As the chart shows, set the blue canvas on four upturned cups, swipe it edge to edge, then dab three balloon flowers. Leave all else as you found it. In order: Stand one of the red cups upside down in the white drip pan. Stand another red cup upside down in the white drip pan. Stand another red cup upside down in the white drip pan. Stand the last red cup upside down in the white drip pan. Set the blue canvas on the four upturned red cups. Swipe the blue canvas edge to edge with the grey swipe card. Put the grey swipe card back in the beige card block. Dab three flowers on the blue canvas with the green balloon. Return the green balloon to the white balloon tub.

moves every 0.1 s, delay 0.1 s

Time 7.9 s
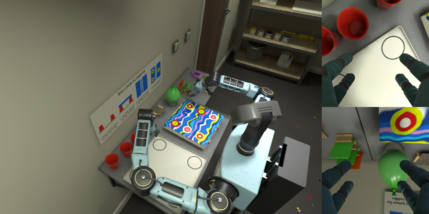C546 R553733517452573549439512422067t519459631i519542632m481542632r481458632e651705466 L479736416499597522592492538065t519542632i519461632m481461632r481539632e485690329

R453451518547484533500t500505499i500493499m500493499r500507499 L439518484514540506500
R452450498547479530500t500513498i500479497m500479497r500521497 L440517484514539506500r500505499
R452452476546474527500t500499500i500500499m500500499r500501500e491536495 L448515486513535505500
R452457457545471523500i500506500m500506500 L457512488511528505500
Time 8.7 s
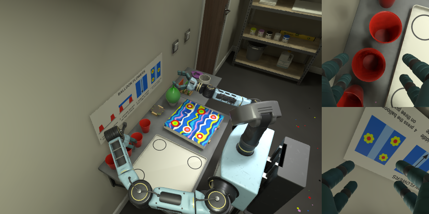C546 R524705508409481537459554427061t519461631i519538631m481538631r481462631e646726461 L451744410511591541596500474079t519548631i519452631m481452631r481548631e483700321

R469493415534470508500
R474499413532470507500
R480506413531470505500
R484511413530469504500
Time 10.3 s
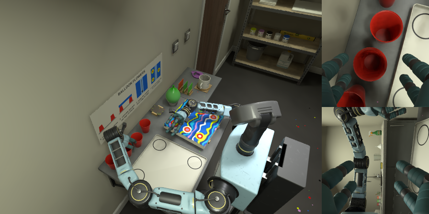C546 R513725422441499419500600499061t519461631i519539631m481539631r481461631e621738463 L450744409511591541596500473079t519548631i519452631m481452631r481548631e483700321

hold
hold
R500499499
hold
L502499498
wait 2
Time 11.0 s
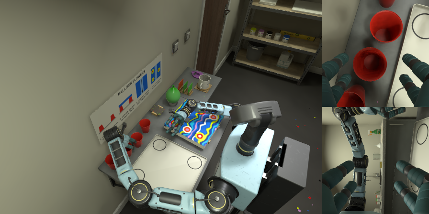C546 R513725422441500419500600500061t519461631i519539631m481539631r481461631e621737464 L450744409511591541596500473079t519548631i519452631m481452631r481548631e483700321

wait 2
L499504500499500500500t500499500i500501500m500501500r500499500
L497511501497500501500
L495521502495500501500
L493529502494500502500t500495500i500504500m500504500r500495500
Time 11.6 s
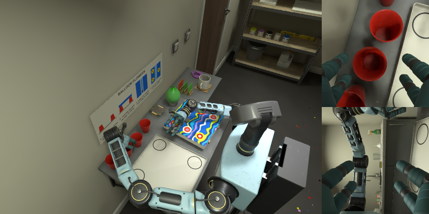C546 R513725421441500419500600500061t519461631i519539631m481539631r481461631e621737464 L450745409511591540596500473079t519547631i519453631m481453631r481548631e483700321

L494533502494500502500t500495500i500505500m500505500
L495533501t500496500r500495500
L498527500497500501500t500497500i500504500m500504500r500495500
L500519500t500494500i500507500m500507500r500492500
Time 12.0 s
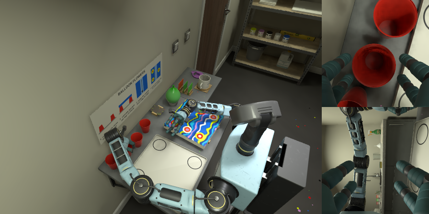C546 R513725422441500419500600500061t519461631i519539631m481539631r481461631e621737464 L448755410510593534596499473070t519543631i519457631m481457631r481543631e484703327

L501511499t500490500i500510500m500510500r500490500
Li500507500m500512500r500488500
Lt500499500i500503500m500501500r500498500
Lt500496499i500509499m500504499r500496499
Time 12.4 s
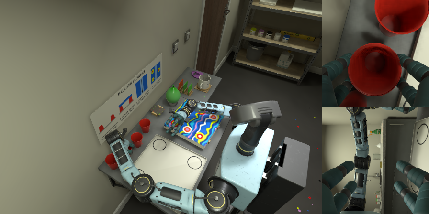C546 R513725422441500419500600500061t519461631i519539631m481539631r481461631e621737464 L448759410510594533596499473061t519538631i519461631m481464631r481534631e485704328

L500501499i500510499m500505499r500496499
L500499499i500509499
R499499499500499500500 L501493499t500495500
R498499499500497500500 L501485499
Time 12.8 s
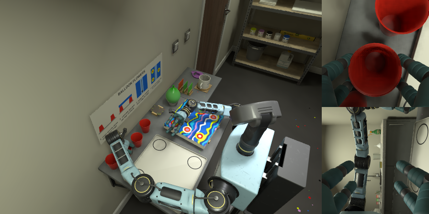C546 R513725422441500419500600500061t519461631i519539631m481539631r481461631e621737464 L448759410510594533596500473060t519538630i519462631m481465631r481534631e485704329

R497499499 L501471499502498496500
R497499499500497500500 L500459498503495490500
L500451498504491481500
L502448497506487474500
